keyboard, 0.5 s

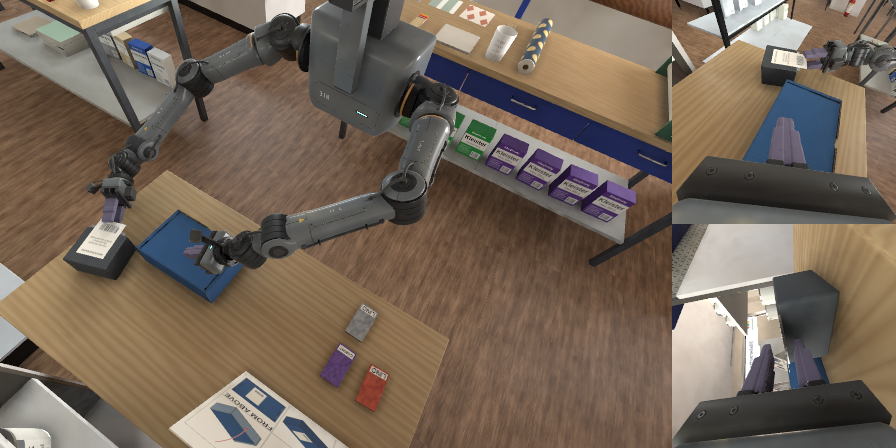R -555 866 516, 13 6 -99, -1 100 6, 30. L -280 782 386, -79 58 21, 26 0 97, 0. Base. Camera 944, 10 84 54, 99 -12 0

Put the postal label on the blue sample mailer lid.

R> x30
